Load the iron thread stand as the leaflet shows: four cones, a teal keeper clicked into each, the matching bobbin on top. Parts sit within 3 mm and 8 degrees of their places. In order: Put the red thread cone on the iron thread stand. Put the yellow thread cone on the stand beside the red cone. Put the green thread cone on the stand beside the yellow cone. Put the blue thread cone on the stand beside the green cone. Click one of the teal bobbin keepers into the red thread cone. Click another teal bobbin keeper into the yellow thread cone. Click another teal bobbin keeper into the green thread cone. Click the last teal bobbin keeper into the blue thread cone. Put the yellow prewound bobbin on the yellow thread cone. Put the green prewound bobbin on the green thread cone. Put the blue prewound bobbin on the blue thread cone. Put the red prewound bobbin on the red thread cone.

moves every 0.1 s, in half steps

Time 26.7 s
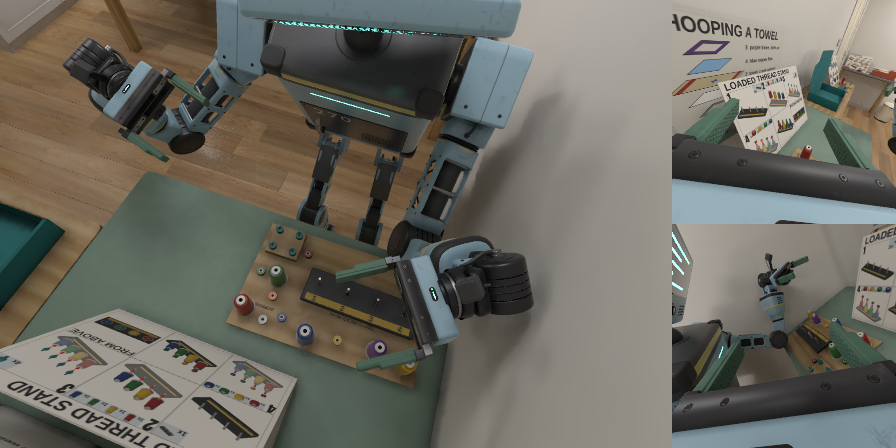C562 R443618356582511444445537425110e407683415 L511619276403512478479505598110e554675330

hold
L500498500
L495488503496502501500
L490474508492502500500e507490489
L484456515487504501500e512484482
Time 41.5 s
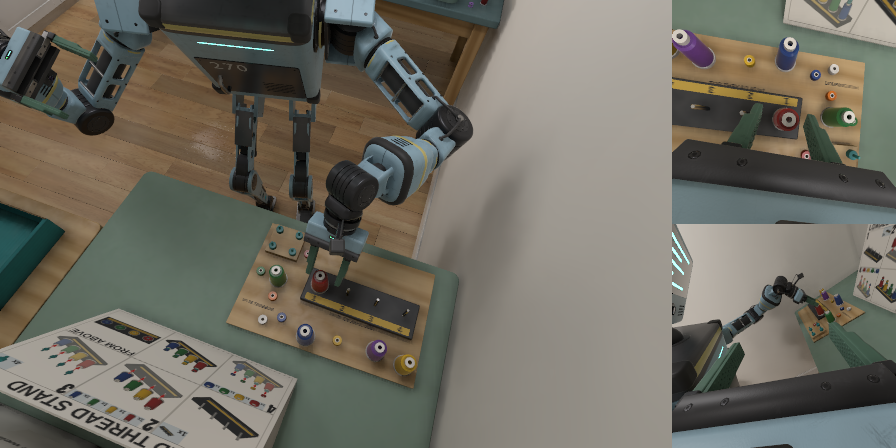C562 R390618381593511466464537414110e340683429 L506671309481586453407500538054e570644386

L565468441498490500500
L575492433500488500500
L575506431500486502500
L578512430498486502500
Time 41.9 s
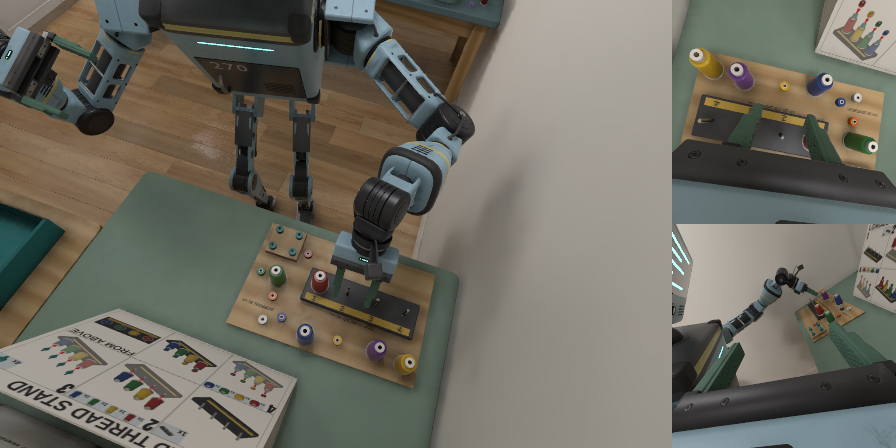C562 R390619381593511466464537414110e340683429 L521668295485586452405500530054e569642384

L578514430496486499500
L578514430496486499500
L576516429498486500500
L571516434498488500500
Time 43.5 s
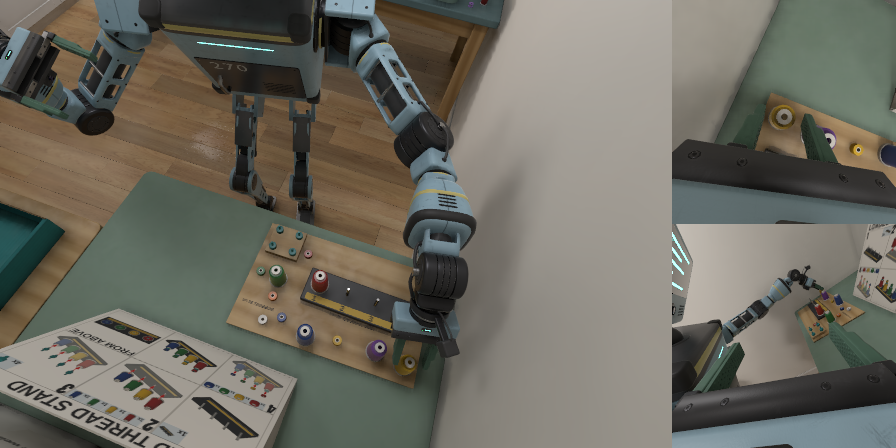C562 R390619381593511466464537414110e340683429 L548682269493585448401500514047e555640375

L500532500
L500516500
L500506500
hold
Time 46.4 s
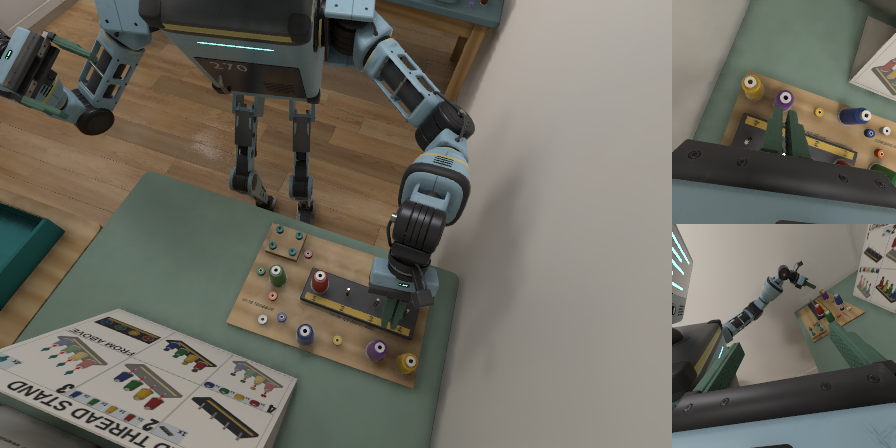C562 R390618381593511466464537414110e340683429 L537666284491585448402500518013e567639382

L542522450500484500540
L547532445500482500500
L547532449500484500500
L535528463498488500500
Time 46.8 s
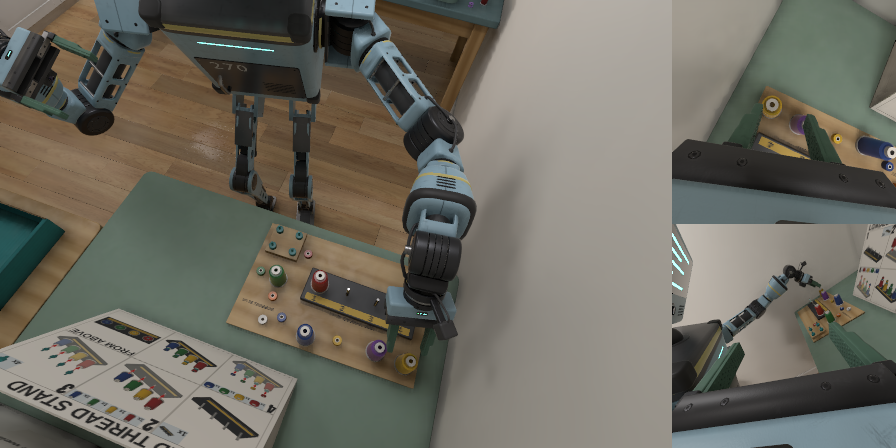C562 R390619381593511466464537414110e340683429 L545671274496585448400500508053e559638377

L522522476498492500500
L511512488
hold
hold
hold
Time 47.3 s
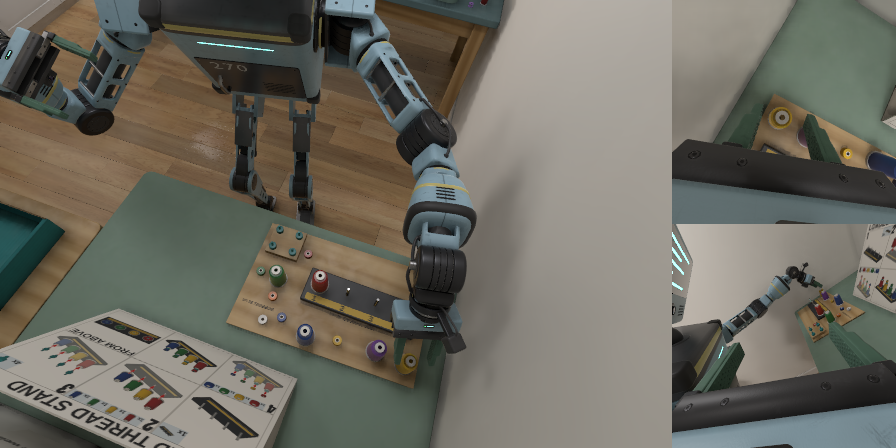C562 R390619381593511466464537414110e340683429 L549675270498585447400500503053e556638375

L500520500500498500494
L500538502
L500550502
L502548500
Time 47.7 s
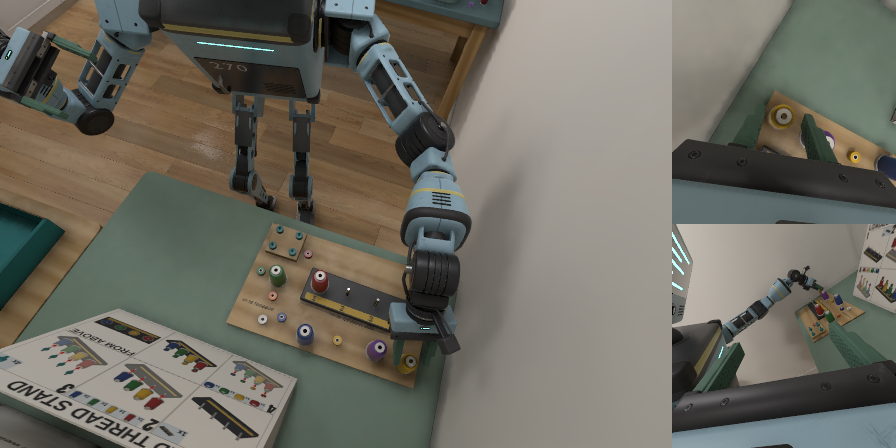C562 R390619381593511466464537414110e340683429 L549682270499585447400500502047e556641375

L500534498
L500516500
L500504500
hold
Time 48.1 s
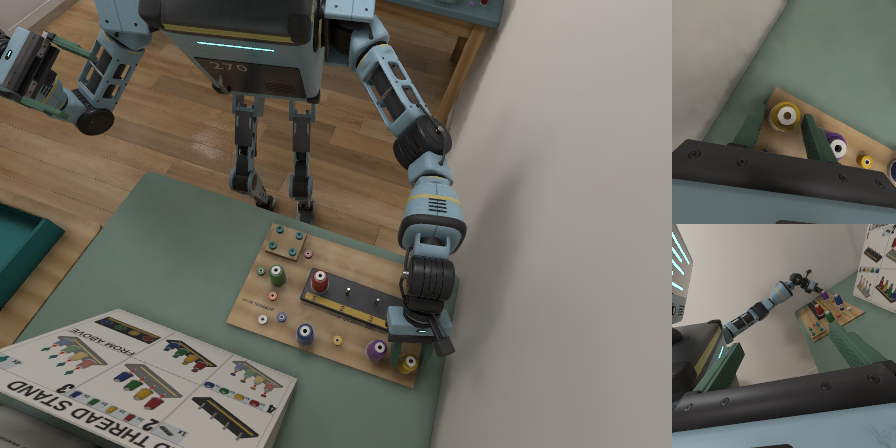C562 R390619381593511466464537414110e340683429 L549686270499585447400500502047e556643376

hold
L498500500500500500460
L498500500500500500460
L500500500500500500460
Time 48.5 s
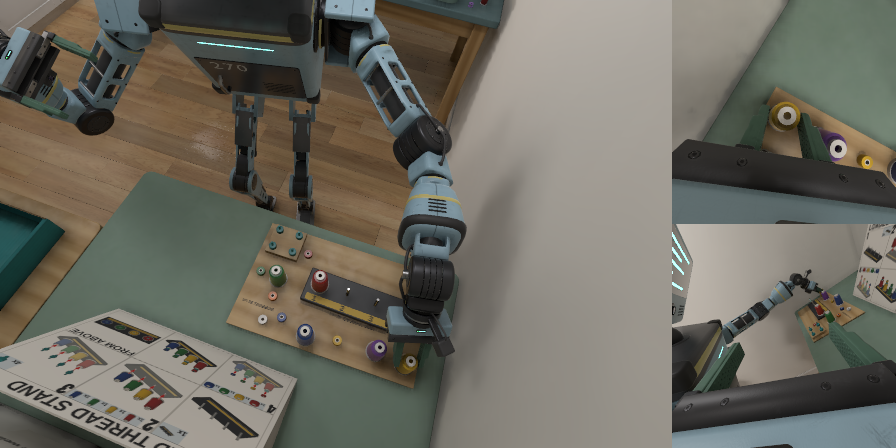C562 R390619381593511466464537414110e340683429 L549686270499585447400500502038e555643376

L500500500500500500466
hold
hold
L500482500
L500462502
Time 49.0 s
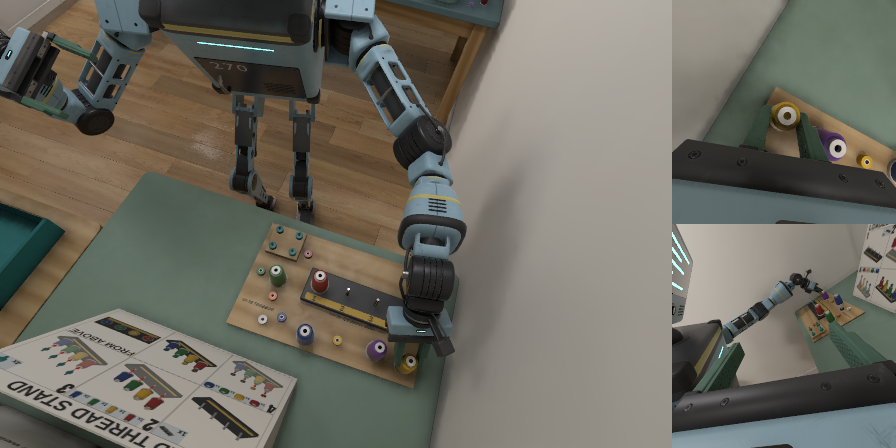C562 R390619381593511466464537414110e340683429 L549685270499585447400500502033e556643376

L494438507500502500500
L486426517500504500500
L469426538500506500500
L452444557500508500500
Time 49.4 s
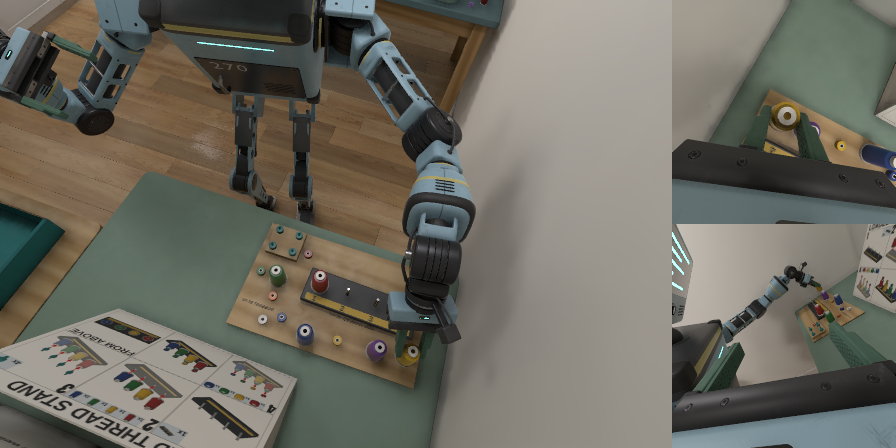C562 R390619381593511466464537414110e340683429 L546672273498585447400500504033e561638378

L441472570502510500500
L435494575502510500500
L433506577502510500500
L433510579502510500500
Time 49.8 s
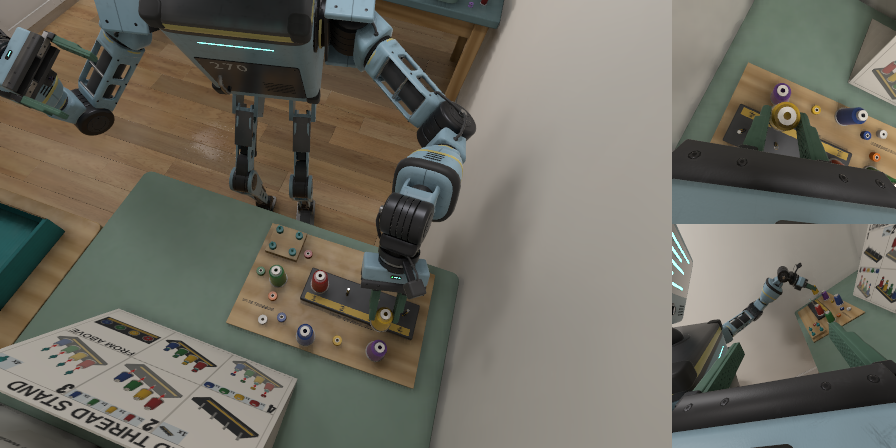C562 R390619381593511466464537414110e340683429 L532667290494585447401501512033e570641385

L436512573502510500500
L442512567502508502500
L458514548502506502500
L472512531502506500500
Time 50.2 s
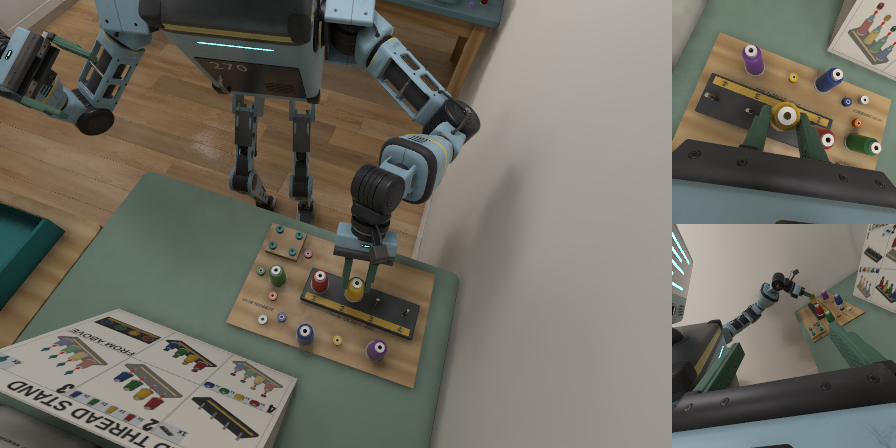C562 R390619381593511466464537414110e340683429 L521669304491585448402500517033e574643389

L487508513
L495504505500500500500
hold
hold
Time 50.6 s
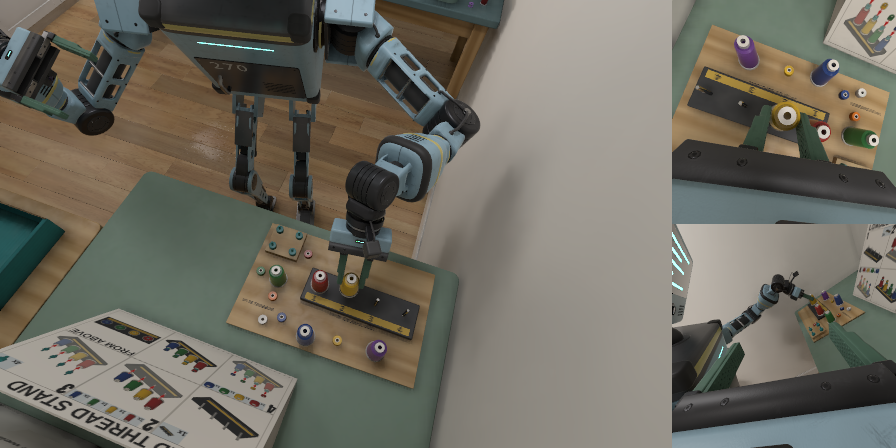C562 R390619381593511466464537414110e340683429 L519670306490585448402500519033e574644389

L500504500
L500510498
L500514498
L500516500
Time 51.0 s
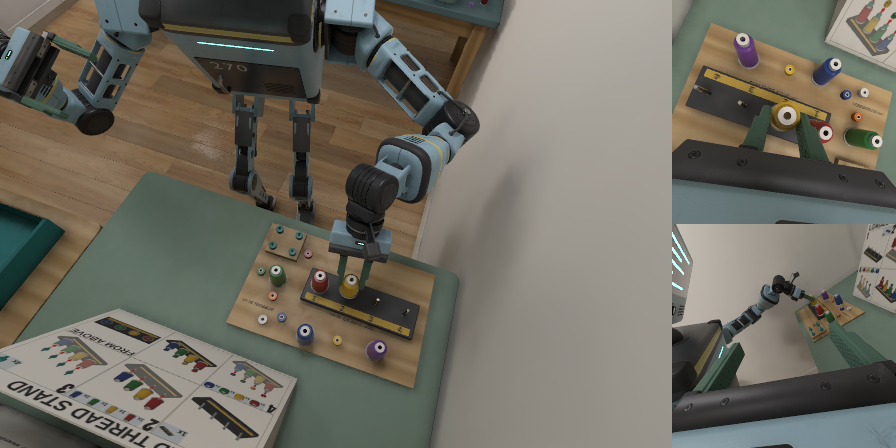C562 R390619381593511466464537414110e340683429 L519672306490585448402500519033e574644389

L500524502
L500532500
L500538500
L500536500
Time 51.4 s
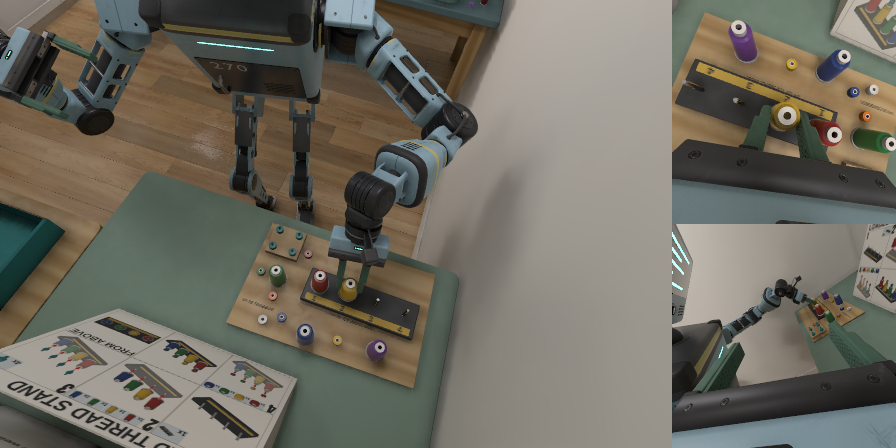C562 R390619381593511466464537414110e340683429 L519679306490585448402500519033e574647391

L500526500
L500516500
L500506500
L500502500
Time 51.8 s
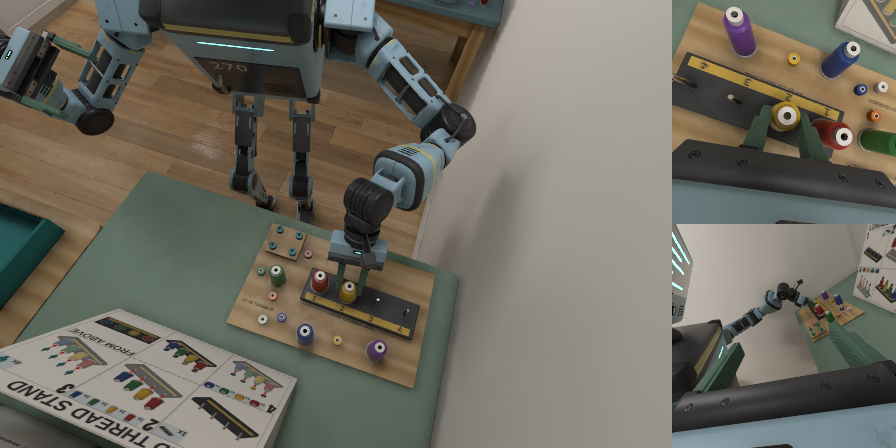C562 R390619381593511466464537414110e340683429 L519682306490585448402500519033e574648391

hold
hold
L500502500500500500521
hold
hold
